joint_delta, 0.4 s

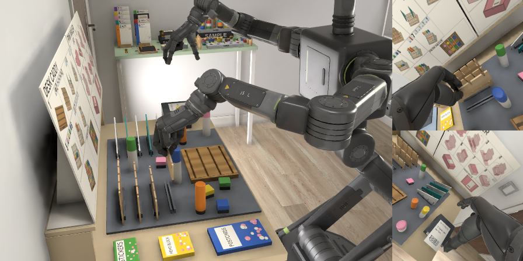R joints 97 69 -65 111 81 -83 31, 474 -312 280, 0 0 -100, 98 18 0, 96, tips 15 -12 123, 24 105 124, 6 106 125, -10 40 66, -21 39 60. L joints 94 44 -87 100 50 -69 63, 601 180 168, 15 1 -99, -99 -1 -15, 0, tips 15 -39 124, 24 -53 125, 6 -53 125, -10 -42 56, -22 -42 51. Torso joints 255. Base. Camera 693 1106 676, -17 -88 -44, -98 19 -2

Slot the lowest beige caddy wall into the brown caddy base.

Rt500500500i500500500m500500500r500500500l501500500 L562470530517562414499501t502485494i498508497m499508496r500500500l500500500 B500500500
